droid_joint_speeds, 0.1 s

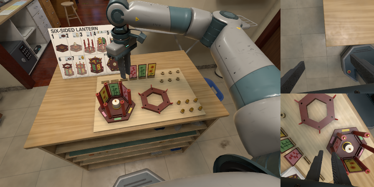R joints 92 24 -82 101 -86 98 37, 579 -60 183, 0 0 -100, -65 76 0, 24. L joints -10 113 14 127 110 -80 40, 409 443 228, 0 0 -100, 0 -100 0, 128. Torso joints 658. Base. Head -14 50. Camera 129 -17 578, 62 -16 -77, -25 -97 0

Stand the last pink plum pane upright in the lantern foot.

[-0.01, 0.00, -0.01, -0.37, -0.09, 0.00, -1.07, 0.82, 0.00, 0.00, 0.00, 0.00, 0.00, 0.00, 0.00, 0.00, 0.000, 0.000, 0.000, 0.00, 0.00, 0.00]
